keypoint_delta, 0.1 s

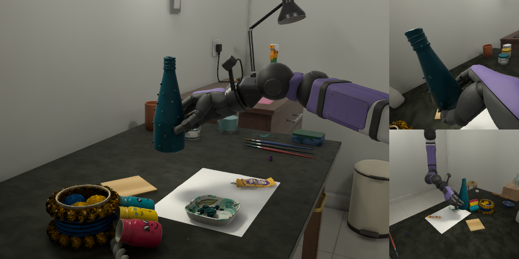R -38 234 894, -76 58 -28, -35 -1 94, 61, tips 15 10 123, 20 86 123, 3 85 123, -13 78 119, -28 80 107. Base. Camera 399, 1 27 96, 100 -3 0

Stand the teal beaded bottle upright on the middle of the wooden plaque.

R500500499494499514505499486t502536489i499473498m502488498r501496499l500500500 B489467535
